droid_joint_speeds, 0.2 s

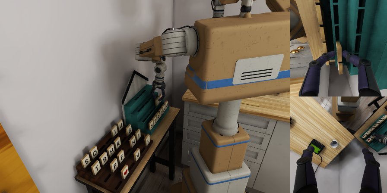R joints 126 3 -106 80 -84 38 74, 397 -101 1304, 0 0 -100, 0 100 0, 126, tips 0 -74 146, 0 74 147. L joints 69 22 -102 66 -65 -16 6, 433 264 930, 7 9 -99, 62 78 12, 16, tips 0 17 146, 0 -15 146. Torso joints 716. Base. Camera -705 515 1646, 85 -12 -51, -18 -98 -6

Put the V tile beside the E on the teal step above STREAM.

[0.00, 0.00, 0.00, 0.00, 0.00, 0.00, 0.00, 0.00, 0.000, 0.000, 0.000, 0.000, 0.000, 0.000, 0.09, 0.06, 0.05, 0.15, -0.13, -0.01, 0.09, 0.82, 0.000, 0.000, 0.000, 0.000, -0.005, -0.001, 0.000, 0.000, 0.000, 0.00]
